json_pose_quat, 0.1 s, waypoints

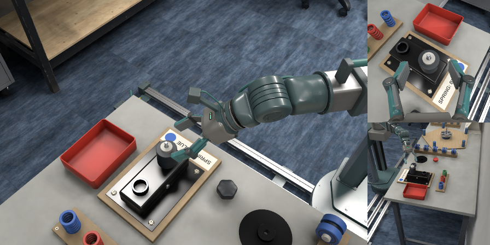R 549 -505 145, 43 -62 -66, -83 -56 0, 72. Camera 902 -216 782, -49 -38 -78, -61 79 0
{"arm": {"position": [0.549, -0.505, 0.145], "rotation": [0.194, 0.805, -0.424, 0.367], "gripper": 0.072}}

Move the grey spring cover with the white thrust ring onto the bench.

{"arm": {"position": [0.550, -0.506, 0.142], "rotation": [0.194, 0.806, -0.425, 0.365], "gripper": 0.068}}
